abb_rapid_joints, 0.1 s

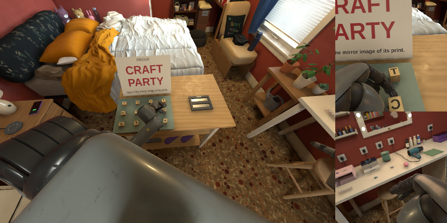R joints 5 138 -17 144 -130 65 10, 420 -409 1080, 76 -4 -65, -10 -99 -6, 96, tips 17 -13 122, 29 106 123, 6 107 125, -18 107 121. L joints -25 14 -18 121 -16 -55 83, 457 244 830, 35 -40 -85, -65 -76 8, 12, tips 17 -27 124, 25 -68 125, 6 -44 75, -13 -40 67. Torso joints 707. Base. Head 27 58. Camera 112 32 1448, 48 25 -84, 46 -89 0
T_ROB_R: MoveAbsJ [4.6,137.5,-17.2,143.8,-129.7,64.6,10.2], vmax, fine, tool0;
T_ROB_R: g_MoveTo 96.0;
T_ROB_R: Set_thumb [16.8,-12.7,121.9];
T_ROB_R: Set_index [29.1,106.0,123.5];
T_ROB_R: Set_middle [5.6,107.0,124.6];
T_ROB_R: Set_ring [-18.0,106.8,121.1];
T_ROB_L: MoveAbsJ [-25.1,14.2,-17.5,120.6,-15.5,-55.0,83.2], vmax, fine, tool0;
T_ROB_L: g_MoveTo 12.1;
T_ROB_L: Set_thumb [16.7,-27.0,124.1];
T_ROB_L: Set_index [25.4,-67.5,125.1];
T_ROB_L: Set_middle [5.6,-43.8,74.9];
T_ROB_L: Set_ring [-13.1,-40.5,66.8];
Set_torso [707.4];
Set_base [0.0,0.0,0.0];
Set_head [27.5,57.5];

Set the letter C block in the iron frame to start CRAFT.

T_ROB_L: g_MoveTo 0.0;
T_ROB_L: Set_thumb [17.7,-38.0,121.1];
T_ROB_L: Set_index [24.4,-56.5,122.1];
T_ROB_L: Set_middle [5.6,-43.8,71.9];
T_ROB_L: Set_ring [-13.1,-40.4,64.0];
